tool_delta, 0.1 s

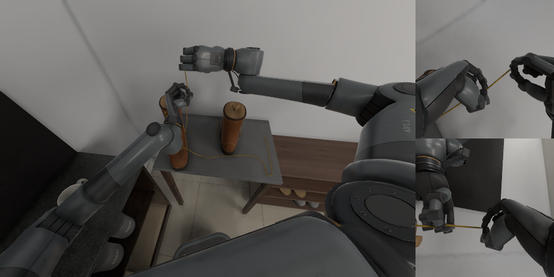R -84 190 480, -85 20 49, -52 -39 -76, 0, tips 17 41 108, 24 50 109, 6 45 65, -13 42 58. L -74 281 489, 68 -21 71, 74 23 -64, 0, tips 18 -40 107, 24 -51 109, 6 -44 73, -13 -41 64. Base. Camera 629, 0 76 65, 100 0 0

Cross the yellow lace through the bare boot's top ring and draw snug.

R500500500t502503498i500496498m500500500r500499501 L500500500t501497499i500504498m500500498r500500498 B500500500
